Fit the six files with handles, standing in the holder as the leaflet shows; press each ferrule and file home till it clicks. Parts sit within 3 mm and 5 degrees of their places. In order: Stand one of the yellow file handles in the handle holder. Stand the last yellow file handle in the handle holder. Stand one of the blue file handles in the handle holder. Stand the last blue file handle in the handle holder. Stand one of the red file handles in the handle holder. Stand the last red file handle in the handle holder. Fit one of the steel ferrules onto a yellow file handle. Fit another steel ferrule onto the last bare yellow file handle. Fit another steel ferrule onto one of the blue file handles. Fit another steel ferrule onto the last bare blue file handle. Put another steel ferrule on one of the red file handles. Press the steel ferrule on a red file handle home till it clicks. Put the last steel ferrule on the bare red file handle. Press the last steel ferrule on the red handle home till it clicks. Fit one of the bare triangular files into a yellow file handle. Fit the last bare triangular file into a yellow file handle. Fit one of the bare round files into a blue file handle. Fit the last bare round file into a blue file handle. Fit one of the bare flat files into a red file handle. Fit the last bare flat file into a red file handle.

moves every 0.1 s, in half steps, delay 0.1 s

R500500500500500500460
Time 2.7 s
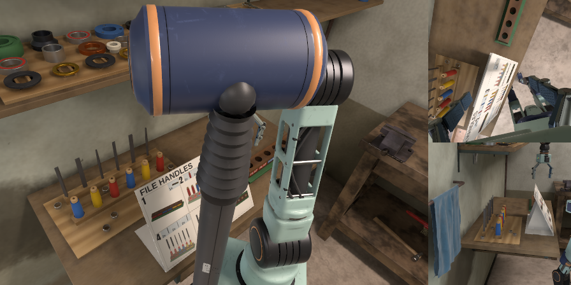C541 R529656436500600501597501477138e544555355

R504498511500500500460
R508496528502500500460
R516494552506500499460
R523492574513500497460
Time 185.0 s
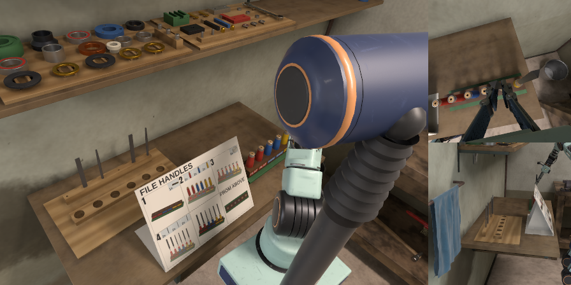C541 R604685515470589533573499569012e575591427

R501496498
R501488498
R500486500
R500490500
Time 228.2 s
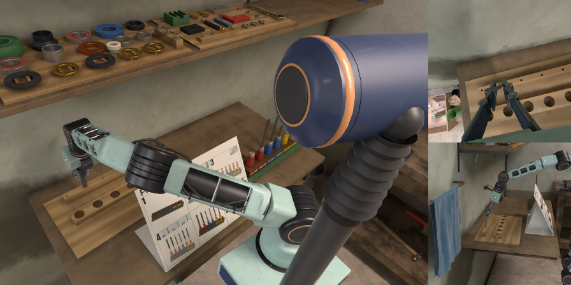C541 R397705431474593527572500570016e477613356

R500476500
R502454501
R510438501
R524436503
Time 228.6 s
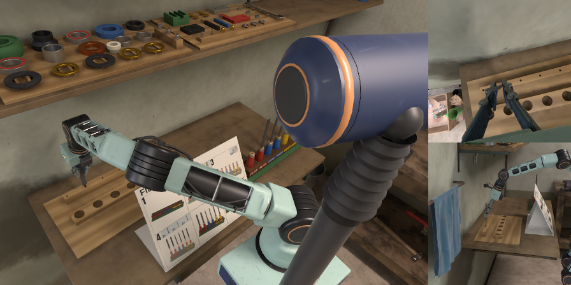C541 R397700431474593527572500570015e478610356

R554446509e524444483
R582462513e533436481
R597476518e539432489
R603486520e541436496
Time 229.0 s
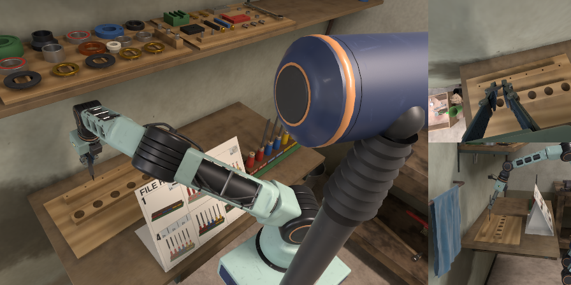C541 R408689433473592527572500570015e484598353

R607490521e544440501
R608490522e546444508
R608490524e546448513
R605490525e547452517
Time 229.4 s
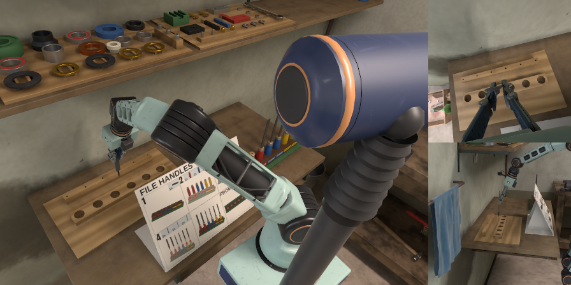C541 R432686438473592527572500570015e495583353

R603488526e548454520
R601484526e550458520
R600480528e552460521
R602478528498500499500e552464521
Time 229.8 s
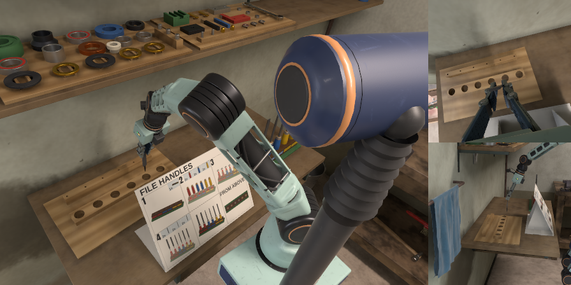C541 R455683444473592528572500570015e506572357

R604474531
R600474530
R601470532
R597470531
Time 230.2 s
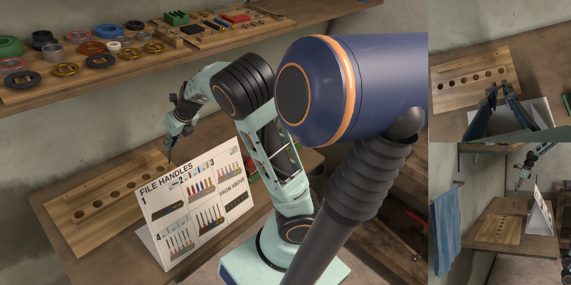C541 R478678451473592527572500570015e520564362

R597470533
R597470533e543484511
R597468531500502500500e537488510
R599468532e538488512
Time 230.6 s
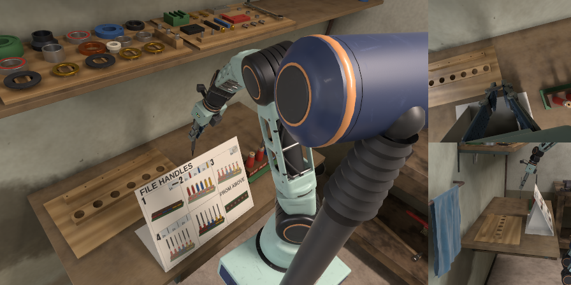C541 R499671458473593527572500570015e531559366

R599470532
R597472531
R602476530
R604480529
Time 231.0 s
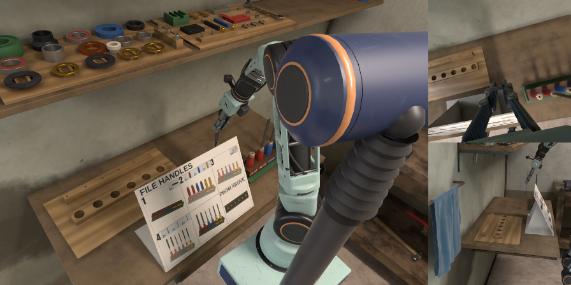C541 R521664465473592527572501569015e540557369

R603490526
R604500523e499510537
R598520516
R586538513
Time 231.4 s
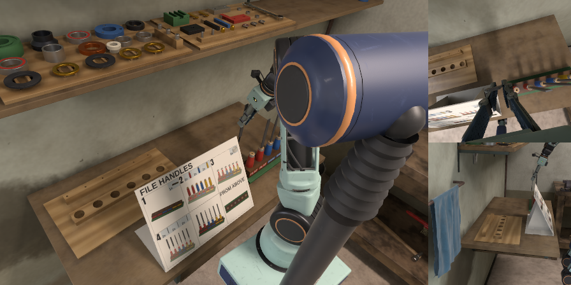C541 R545662471473593527572501569015e543558376

R558550508
R528550503501502498500
R511534499
R503512499
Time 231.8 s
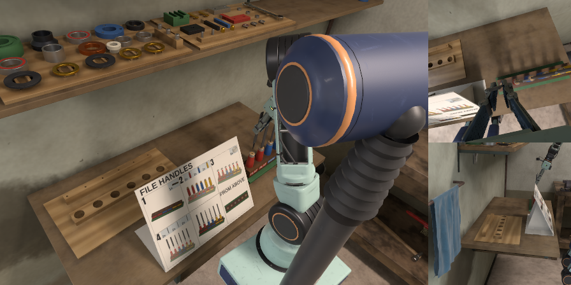C541 R558672473474593527572500569015e542561387

hold
R498502499
hold
R500500500
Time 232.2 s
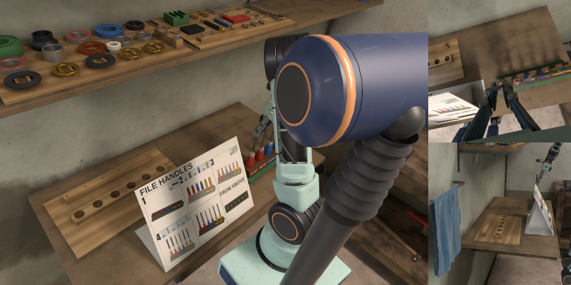C541 R559674472474593527573500569015e542562387

hold
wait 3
R500504500
R499512502
R499516502
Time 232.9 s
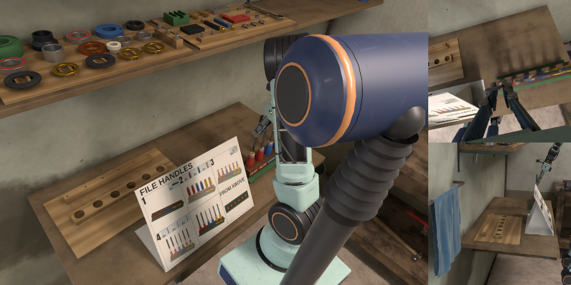C541 R559674472474593527573500569015e542562388

R502516501
R503518499
R501524498
R500528500
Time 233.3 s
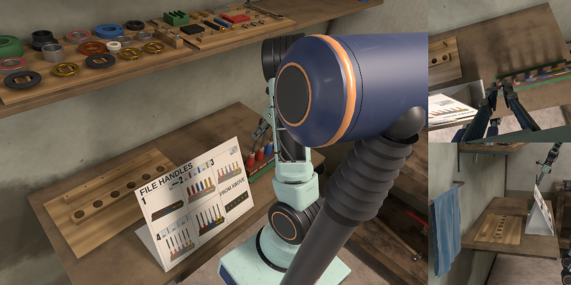C541 R559679473474593527573500569015e542563390

R500528500
R500524500
R500520500e491510514
R497514501
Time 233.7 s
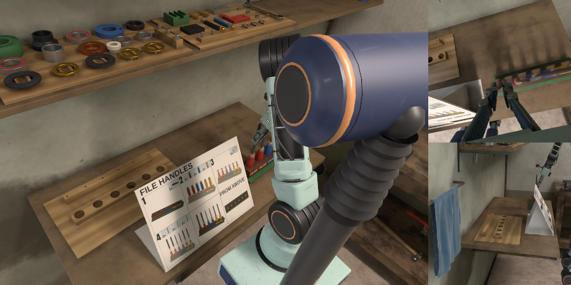C541 R559685473474593527573500569015e541565394

R498514499
R498518499
R498520499
hold
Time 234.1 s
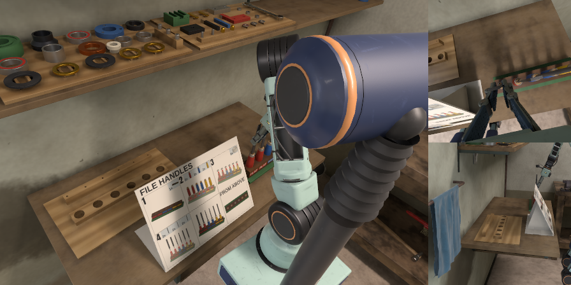C541 R559685473474592528573500568015e540566395

hold
R498510499
R499502497
R501494498
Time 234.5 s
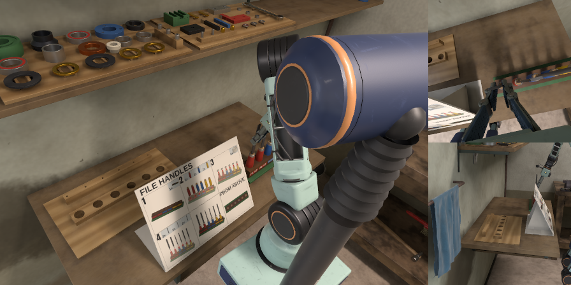C541 R559685473474592528573500569015e540566395

R501488498
R500486500
hold
hold
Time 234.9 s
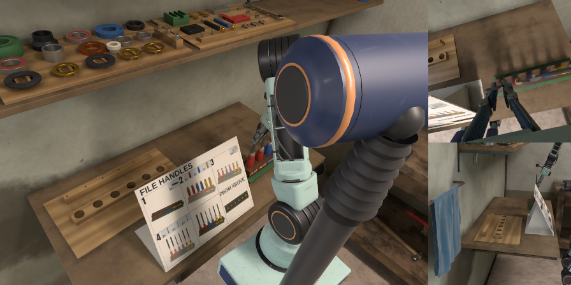C541 R558683473474593528573500569015e541565393

hold
R500504500
R500508500
R500508500
R500504500500500500521
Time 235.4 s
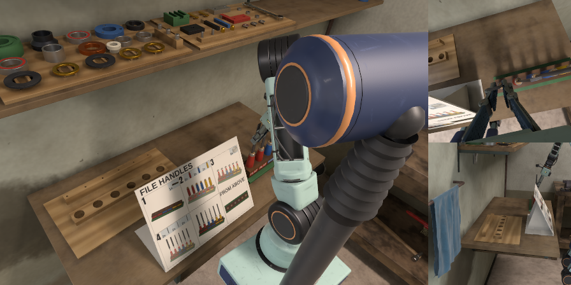C541 R559684473474593527573500569015e541565394

hold
hold
hold
hold
